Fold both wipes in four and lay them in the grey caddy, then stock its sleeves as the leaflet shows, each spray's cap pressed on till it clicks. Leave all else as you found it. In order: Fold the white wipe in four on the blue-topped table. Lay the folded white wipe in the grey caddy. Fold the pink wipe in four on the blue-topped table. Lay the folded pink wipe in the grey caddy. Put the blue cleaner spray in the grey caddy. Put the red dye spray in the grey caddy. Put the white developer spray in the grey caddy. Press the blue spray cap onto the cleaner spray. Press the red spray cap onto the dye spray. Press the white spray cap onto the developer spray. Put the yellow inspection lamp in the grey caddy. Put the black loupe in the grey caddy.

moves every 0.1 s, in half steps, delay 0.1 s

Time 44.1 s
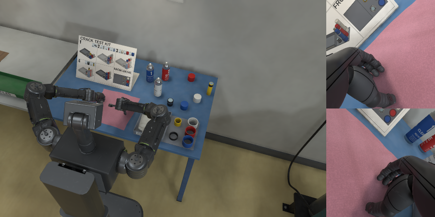C551 R464840514500600500529500596043t513511604i518567605m503567605r489567602l477569592e516769451 L420840528500600500471500404043t513489605i518433606m503433605r490432602l477431592e352762475

Ri500495500m500496500r500495500l500495500 Lt500495500i500506500m500505500r500505500l500506500
Rt500504500i500495500m500496500r500495500l500495500 Lt500495500i500506500m500505500r500505500l500505500
Rt500504500i500495500m500496500r500495500l500495500 Lt500495500i500506500m500505500r500505500l500505500
Rt500504500i500495500m500496500r500496500l500495500 Lt500494500i500507500m500505500r500505500l500505500
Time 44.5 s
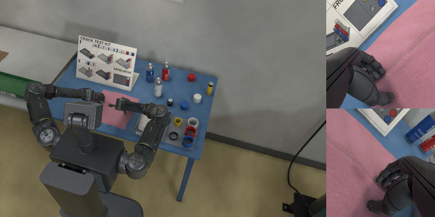C551 R464840514500600500529500596033t513516604i518562605m503562605r489561602l477561592e516769451 L420840527500600500471500404033t512485605i518440606m503440605r490439602l477439592e352762475

Rt500504500i500495500m500496500r500496500l500495500 L500504500t501494500i500507500m500505500r500505500l500505500
Rt500504500i500495500m500496500r500496500l500495500 Lt501493500i500507500m500505500r500505500l500505500
Rt500504500i500495500m500496500r500496500l500495500 Lt501493500i500507500m500505500r500505500l500505500
Rt500504500i500495500m500496500r500496500l500495500 L499504497t500493500i500507500m500505500r500505500l500505500
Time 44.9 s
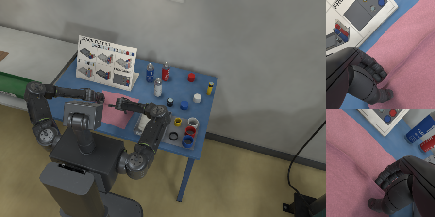C551 R464840514500600500529500596025t512519604i518556605m503557605r489556602l477555592e516769451 L420840528500600500471500404021t512480605i518447606m503446605r490445602l477445592e352762476

Rt500505500i500495500m500496500r500496500l500495500 Lt500493500i500507500m500505500r500505500l500505500
Rt500505500i500495500m500496500r500496500l500495500 Lt500493499i500508499m500505500r500505500l500505500
R503504497t500505500i500495500m500496500r500495500l500495500 Lt500492499i500508498m500506500r500505500l500505500
Rt500505500i500495500m500496500r500495500l500495500 Li500507498m500506500r500505500l500505500
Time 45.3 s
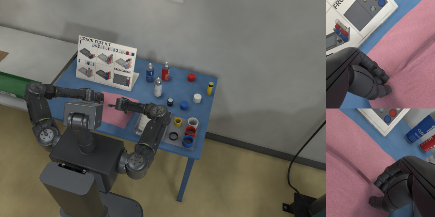C551 R464840514500600500529500596015t512523604i518550605m503552605r489551602l477549592e516769451 L420840527500600500471500404007t513473605i518455606m503452606r490451602l477452592e352762475

Rt500505500i500495500m500496500r500495500l500495500 Lt500493500m500506500r500505500l500505500
Rt500505500i500495500m500496500r500495500l500495500 Lt500499499i499502499m500506499r500505500l501505500
R501504498t500506500i500494499m500496500r500495500l501496500 Lt500494498i499504498m500502499r500506500
Rt500506500i500494499m500496501r500495500 Lt501487496i499508497m500503498
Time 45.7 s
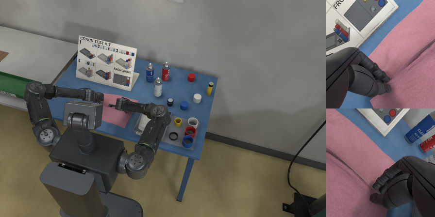C551 R464840514500600500529500596005t513528605i518545606m503547605r489544602l476542592e516769451 L420840527500600500471500404000t513471606i518458605m503458606r490458602l476458592e352762475

Rt500506499i500495498m500495500r500495500 Lt502480494i499509496m501503498l500501500
Rt500507500m500495500 Lt502479493i499510496m501504498
Rt500504499i499499500m500498500
Rt501510497i499496499m501498499
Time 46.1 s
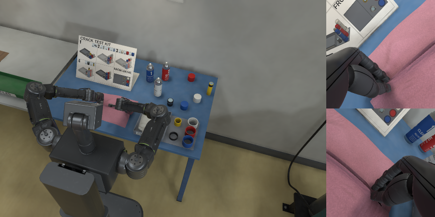C551 R464840514500600500529500596000t513530605i518542605m503542606r489539602l477540592e516769451 L420840527500600500471500404000t513470605i520459605m504459605r490462602l477460592e352762475

Rt501517494i499492497m501495498 Li495509496
Rt502520493i499490496m501495498
R503504499
Rm500495497
Ri498490496
hold
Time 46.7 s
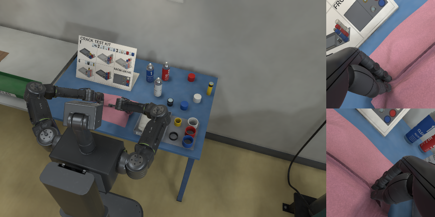C551 R464840514500600500529500596000t513532605i518542605m503541606r489538602l477540592e516769451 L420840528500600500471500404000t514470605i522460605m504459605r490462602l477460592e352762475

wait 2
R504476502 L502478501
R506448507 L502448505
R509418519e503454497 L506420520e504460500
R510406531e500448500 L510406531e511450501
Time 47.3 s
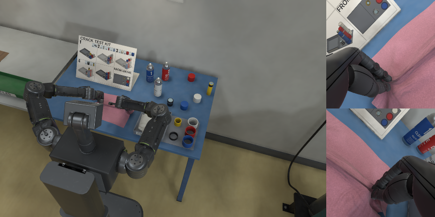C551 R464835515500600500529500596000t513532605i518542605m503541605r489538602l477540592e517767450 L420835529500600500471500404000t513469605i522460605m504459605r490462602l477460592e351760475

R515402549 L515404549
R519408564500498500500 L519408564
R521412574 L521410574500498500500
R523416574 L521412574
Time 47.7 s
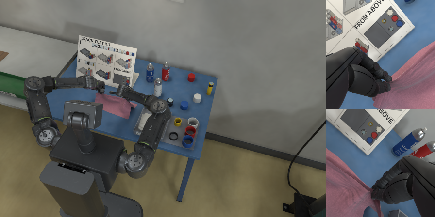C551 R467819524500600500529500596000t513533605i518542605m503541605r489538602l477540592e516759451 L423819538500600500471500404000t513469605i522460605m504459605r490462602l477460592e354752475

R519424564 L517422563
R516436551 L515436549
R511460529 L509460528
hold
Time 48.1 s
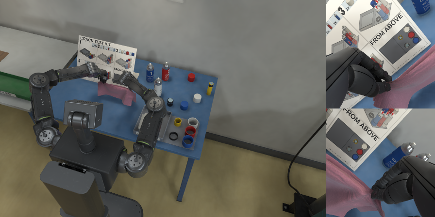C551 R470807535500600499529501596000t513533605i518542605m503541605r489538602l477540592e510756452 L426806549500600500471500404000t513469605i522460605m504459605r490462602l477460592e361748478

R502494501
hold
hold
hold
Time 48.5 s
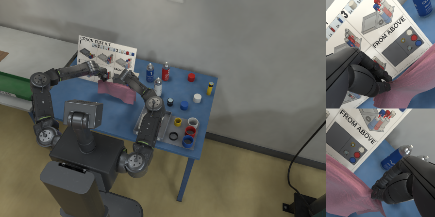C551 R470805537500600500529500596000t513533605i518542605m503541605r489538602l477540592e509755452 L426805550500600500471500404000t513469605i522460605m504459605r490462602l477460592e362748478

hold
hold
hold
R496518472503500499500e515498496 L493518472e489498495
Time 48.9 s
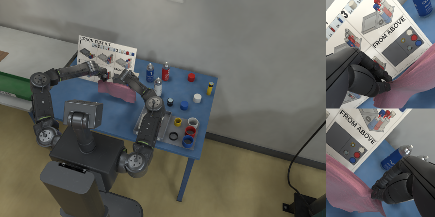C551 R470805537500600500529500596000t513532605i518542605m503541605r489538602l477540592e509755452 L426805550500600500471500404000t513469605i522460605m504459605r490462602l477460592e362748478

R487536443504498500500e532500493 L486536445503500499500
R479546413505498498500e546500486 L478546415504500500500
R474544398505500498500e544500485 L472542399507498499500
R474548393505500498500e536506488 L472548394
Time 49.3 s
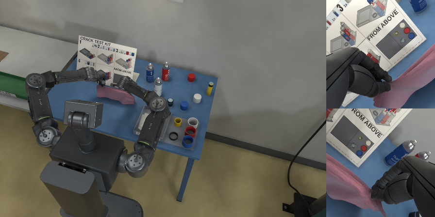C551 R468811528501600503528497596000t513532605i518542605m503541605r489538602l477540592e514755451 L423811541500600502472502404000t513469605i522460605m504459605r490462602l477460592e357748476

R474558398504500500500e526512492 L473558397505500498500
R476572405504500500500 L476570405
R479580413 L478580415504500500500
R481582423503500499500 L480580425504500500500
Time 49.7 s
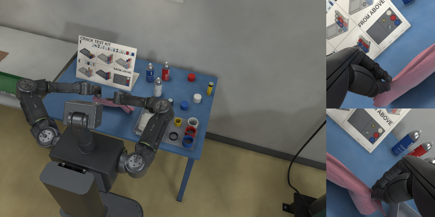C551 R463821511502600506528493596000t513532605i518542605m503541605r489538602l477540592e519756449 L418822524501600506472506404000t513469605i522460605m504459605r490462602l477460592e346752471

R483576433503500499500e493542506 L483576433
R483566437503500499500e483518508 L484564435503500499500e474552484
R485554438503500499500e476506509 L483554437503500499500
R484540435503500499500e479502508 L482542434503500499500
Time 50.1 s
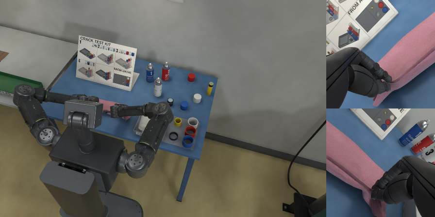C551 R459834499502600508528491596000t513532605i518542605m503541605r489538602l477540592e519763450 L415834512502600508472508404000t513469605i522460605m504459605r490462602l477460592e341760468

R486528436503500499500r500501500e481498507 L483526437503500497500
R491514454503500499500t501511495i500497498m500502499r500506501l498505501 L490514456503500499500t501490496i495502499m499498499r499494501l499495501
R497506474t500496499i500511502m500513501r499515501l497515502 L496506476t500504499i496490501m499487501r499485501l497483502
Rt500486499i500518500m500517501r500518500l499519500 Lt500513499i497481500m500484500r499477501l499479500
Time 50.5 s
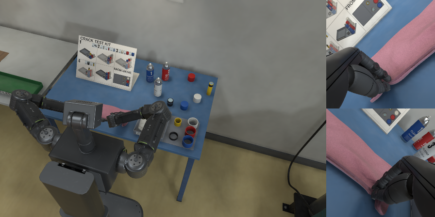C551 R457839490503599510528489595000t512532605i518542605m503542605r489541603l476543592e515762451 L412839503503599510472511405000t512468605i520458606m503457605r489459603l476457593e336766464

Rt501484500i500519500m500513500r500518500l502518499 Lt500516500i500481500r500486500
Ri500513498m500510499r501510499 Li499487500m500490500r501493499l502493499
Rt500495500i500506499m500506500r501506499 Lt500505500m500494500r501496499l502496499
Ll501497499
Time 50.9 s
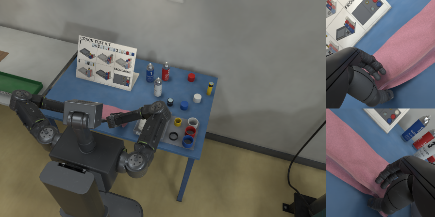C551 R457839490503599510528489595030t513518605i518561606m503559605r489561602l477563592e515762451 L412839503503599510472510404030t512483604i518439606m503441605r489441603l476439592e336766464

Rr500501500
Ll500499500
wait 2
R501470498500492500500t500495500i500505500m500505500r500505500l500505500 L502470496500508500500t500505500i500495500m500495500r500494500l500495500
R500444500498482499500t500492500i500508500m500508500r500508500l500508500 L502442496500518500500t500508500i500492500m500492500r500492500l500493500
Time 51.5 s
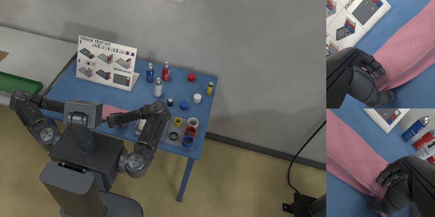C551 R457839490503599510528489595032t513517605i518562605m503562606r490562602l477564592e515762451 L412839503503599510472510404032t513483604i517438606m503438605r490438602l477436592e336766464

R497430505498470499500e529444485 L506430496499530502500l500493500
R493438510498464499500e527450484 L513438495499538502500
R489456519498458499500e517460486 L520456496498542504500l500499500
R486472525496458498500 L524470496499544502500
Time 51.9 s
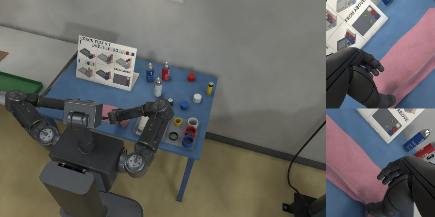C551 R456830491502600510514490599047t513510605i518569605m503569606r489570602l477571592e519755449 L413830502503600509459509409047t512491604i517431606m503431605r490430602l477428592e332762460

R485482528496456498500 L524482496498544504500
R485486528498456499500 L525486494498544504500e503494503
R484490530498454499500 L525488494498544504500
R484492530498454499500 L528490493498544504500
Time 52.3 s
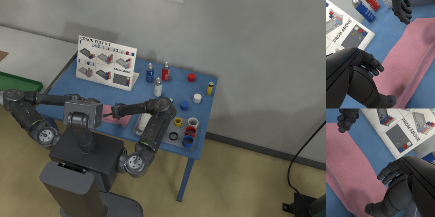C551 R453826496501600508488492599048t513509605i518570605m503570606r490570602l477571592e521751447 L417826502503600507436507423048t513491604i517430606m503430605r490430602l477428592e332760459

R484492530496456498500 L528492493499544502500
R484490530498456499500e496496500 L528492493499546502500e516496514
R484488530497456501500e497506501 L527490495499546502500
R482490529497456501500e498518504 L528490493498546504500
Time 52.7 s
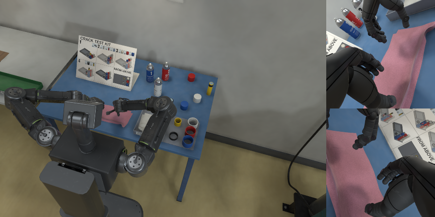C551 R450825501500600506462495592048t513509605i518570605m503570606r490570602l477571592e521749447 L421824501503600505418505443048t513491604i517430606m503430605r490430602l477428592e334758461

R484490530498456499500e495522506 L528490493498544504500
R484490530498456499500e487518509 L527490495498544504500
R484490530498454499500 L527490495499544502500
R482488529498456499500 L528490493497546501500
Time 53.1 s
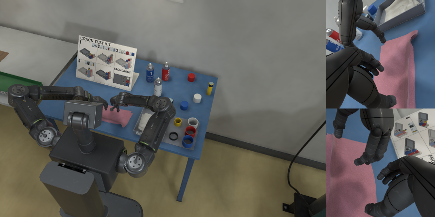C551 R447823507500600504439497579048t513509605i518570605m503570606r490570602l477571592e520751448 L425823500502600503406503467048t513491604i517430606m503430605r490430602l477428592e337756465

R482490529498454499500 L528492493497544503500
R482490529498456499500 L528490493498546504500
R484492530498454499500 L528490493498544504500
R483492527498456499500 L528490493499544502500
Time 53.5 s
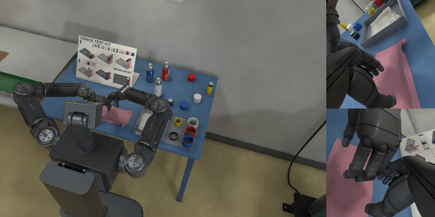C551 R444821512499600502420499560048t513509605i518570605m503570606r490570602l477571592e517758450 L430822500501600501400501493048t513491604i517430606m503430605r490430602l477428592e342756469

R485492522498460499500 L525492494499540502500
R487492518500466500500 L520494494499532502500
R493494510500478500500 L513496495499520502500
L507496494500510500500
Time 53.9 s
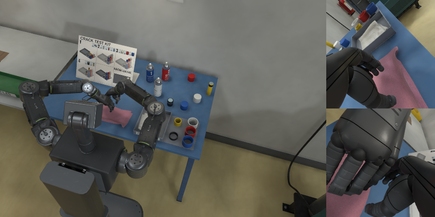C551 R441820517500600500408500539048t513509605i518570605m503570606r490570602l477571592e510766453 L434820499500600500402500517048t513491604i517430606m503430605r490430602l477428592e348758473

hold
L502498496
hold
hold
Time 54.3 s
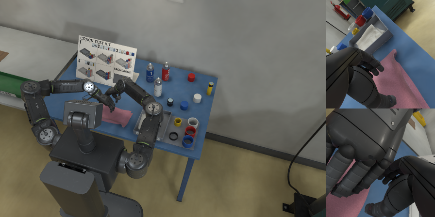C551 R441820518500600500406500535048t513509605i518570605m503570606r490570602l477571592e508767453 L435820499500600500402500522048t513491604i517430606m503430605r490430602l477428592e349758473

hold
R493530490501498498500 L496530494500496500500e502506501
R486560483501496498500e486530502 L491560491500494500500
R484580482500494500500e482542501 L489580490500494500500
R487576485 L491576491500496500500
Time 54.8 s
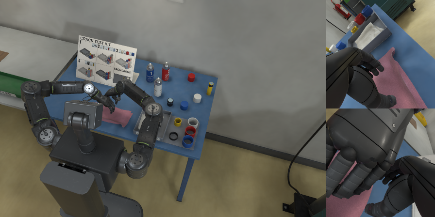C551 R440825517500600500406500534048t513509605i518570605m503570606r490570602l477571592e507770453 L434825498500600500402500520048t513491604i517430606m503430605r490430602l477428592e349759473

R493570490 L494568493
R497560492 L499558493
R500538496 L500538496
R502518496
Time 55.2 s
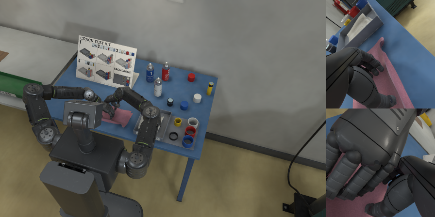C551 R438837515500600500405500532048t513509605i518570605m503570606r490570602l477571592e505777453 L433837497500600500402500518048t513491604i517430606m503430605r490430602l477428592e349764474

L501504498
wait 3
R502500496 L502500496
R500502496 L502502496
R502504496
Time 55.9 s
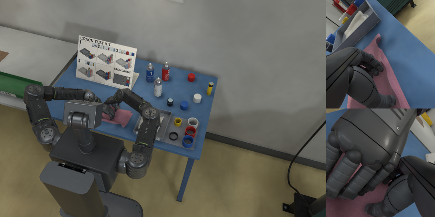C551 R438840515500600500405500532048t513509605i518570605m503570605r490570602l477571592e504778453 L433840497500600500402500518048t513491604i517430606m503430605r490430602l477428592e350766474

R502504496t500504500i500497500m500497500r500497500l500498500 L501502498t500496500i500502500m500503500r500503500l500502500
Rt500506500i500495500m500495500r500495500l500496500 L501504498t500494500i500504500m500505500r500505500l500504500
Ri500495500r500495500 Lr500505500l500504500
R501504498t500505500i500495500m500495500r500495500l500496500 Lt500496500i500505500m500505500r500505500l500504500
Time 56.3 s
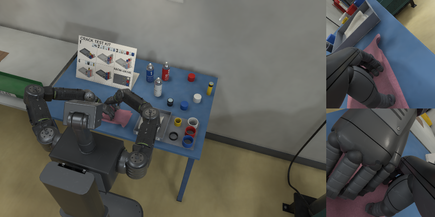C551 R438840515500600500405500532044t512511605i518567605m503568605r490567602l477569592e504778453 L433840497501600500402501518044t513488604i517432606m503433605r490433602l477431592e350766474

Rt500504500i500495500m500495500r500495500l500496500 Lt500496500i500505500m500505500r500505500l500504500
Rt500504500i500495500m500495500r500495500 Lt500496500i500505500m500505500r500506500l500504500
Rt500504500i500495500m500495500r500495500l500496500 Lt500496500i500506500m500505500r500506500l500504500
Rt500505500i500494500m500495500r500495500l500496500 Lt500496500i500506500m500505500r500506500l500504500
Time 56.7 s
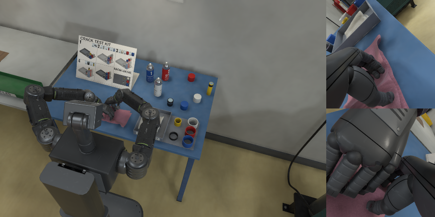C551 R437840515500600500405500532034t512515605i518562605m503561605r490561602l477564592e504778453 L433840497501600500402501518035t513484604i517436606m503438605r490439602l477436592e350766474

Rt500505500i500494500m500495500r500495500l500496500 Lt500496500i500506500m500505500r500506500l500505500
Rt500505500i500494500m500496500r500495500l500496500 Lt500496500i500506500m500505500r500506500l500505500
Rt500506500i500494500m500496500r500495500l500495500 Lt500496500i501506500m500505500r500506500l500505500
Rt500506500i500494500m500496501r500495500l500495500 Lt500496500i501507500m500505500r500506500l500505500
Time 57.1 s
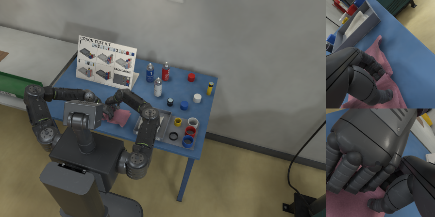C551 R438840515500600500405500532024t513518605i518556606m503555605r490555602l477559592e504778453 L433840497501600500402501518025t513480604i517442606m503444605r490447603l477441592e350766474

Rt500506500i500494500m500496501r500495500l500494500 Lt500496500i500507500m500505500r500506500l500505500
Rt500506500i500494500m500495500r500495500l500494500 Lt500496500i500507500m500505500r500506500l500506500
R503504499t499507500i500493500m500494500r500495500l500494500 Lt500495500i500507499m500505500r500506499l500506500
Rt499507499i500492499m500494499r500495500l500494500 Lt500495500i500507499m500506500r500506499l500506500
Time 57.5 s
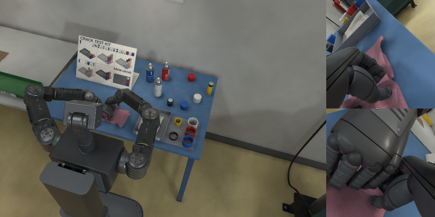C551 R437840515500600500405500532014t513524605i518550606m503550606r490549602l477552592e504778453 L433840497501600500402501518014t513477605i518449606m503450606r490454603l477448592e350766474

Rt499508499i500492498m500494500r500495500l500494500 Lt500494500i500507500m500506500r500506500l500506500
Rt499507499i500492498m500495500r500495500l500494500 Lt500493500i500506500m500506500r500504500l500506500
R503502497m500495500r500495500l500494500 Lt500493499i500507498m500506499l500506500
Rt499503499i499496499r500496500l501495499 L499504497t500495499i500504499m500503499
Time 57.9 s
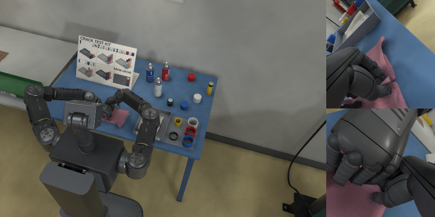C551 R437840515500600500405500532002t514529605i518544606m503543606r489542602l476545592e504778453 L433840497500600500402500518006t512474605i518455606m503456606r489461603l476456592e350766474

R503504499t499510497i499495498m501497499 Lt501488497i499507498m500504498
Rt500517495i498492497m501496498 Lt502482495i499509497m501505498
Rt501520493i499490496m501495497 Lt502479493i499511495m501506497
hold
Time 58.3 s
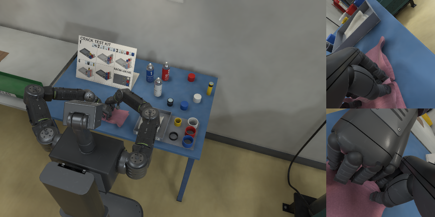C551 R437840515500600500405500532001t514529605i518543606m504542606r489539602l477540591e504778453 L433840497500600500402500519002t512472605i518457606m503458606r489461603l477460592e350766474

Ri499489496
Rt500519493
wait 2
R503500497 L502498496
R503474497 L502472496
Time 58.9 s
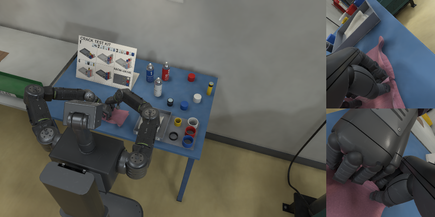C551 R437840515500600500405500532000t514530605i519543606m504542606r489539602l477540591e504778453 L433840497500600500402500519000t512470605i519457606m504458606r489461603l477460592e350766474

R503440497 L502440496
R501404498 L502406496
R502386496e514434504 L500388496e485450489
R502378496 L502378496
